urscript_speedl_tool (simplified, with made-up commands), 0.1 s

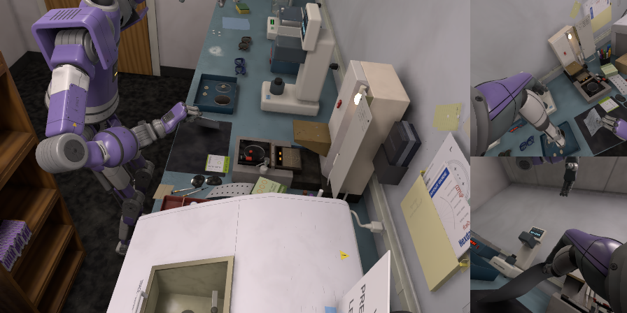R -68 752 974, 80 40 44, 35 -92 18, 0, tips 14 39 125, 17 51 125, 6 44 68, -10 41 61. L -68 392 1063, 0 100 0, -100 0 8, 96, tips 15 12 123, 21 -106 124, 4 -106 125, -13 -107 122. Camera 869, 6 70 72, 100 -8 0

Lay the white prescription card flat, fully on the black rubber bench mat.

right: speedl(in_tool([-0.024, -0.154, -0.036, 0.11, -0.01, -0.02]), a=5)
right: rq_move(255)
right: set_thumb([0.000, 0.000, 0.000])
right: set_index([0.000, 0.000, 0.000])
right: set_middle([0.000, 0.000, 0.000])
right: set_ring([0.000, 0.000, 0.000])
left: speedl(in_tool([0.000, 0.000, 0.000, 0.00, 0.00, 0.00]), a=5)
left: rq_move(0)
left: set_thumb([0.000, 0.000, 0.000])
left: set_index([0.000, 0.000, 0.000])
left: set_middle([0.000, 0.000, 0.000])
left: set_ring([0.000, 0.000, 0.000])
